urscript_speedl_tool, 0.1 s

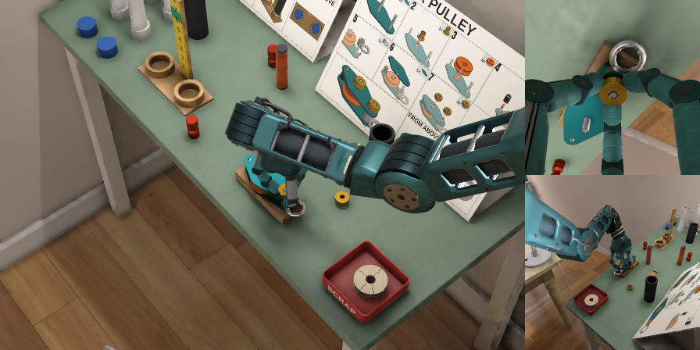R 4 1253 916, 0 100 0, -75 0 -66, 21, tips 0 -18 151, 17 10 151, -17 10 152. Base. Camera 1316, -2 80 60, 100 3 0

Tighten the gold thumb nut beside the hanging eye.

speedl(in_tool([0.002, 0.000, -0.007, -0.01, 0.08, 1.60]), a=5)
rq_move(243)
set_thumb([0.000, 0.000, 0.000])
set_index([0.000, 0.000, 0.000])
set_middle([0.000, 0.000, 0.000])
set_base([0.000, 0.000, 0.00])
